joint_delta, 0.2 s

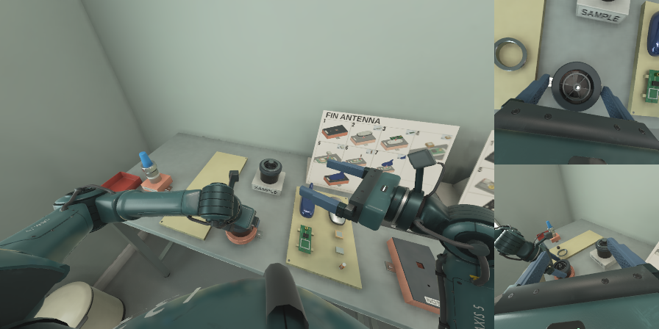R joints 5 22 3 144 -115 69 -17, 390 -103 265, 58 79 -19, 81 -59 1, 110. L joints 54 36 -76 130 -143 94 70, 383 80 73, 43 -10 -90, -24 -97 -1, 98. Torso joints 442. Base. Camera 113 14 519, 75 12 -65, 16 -99 0

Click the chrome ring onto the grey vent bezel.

L509499510507515512501500
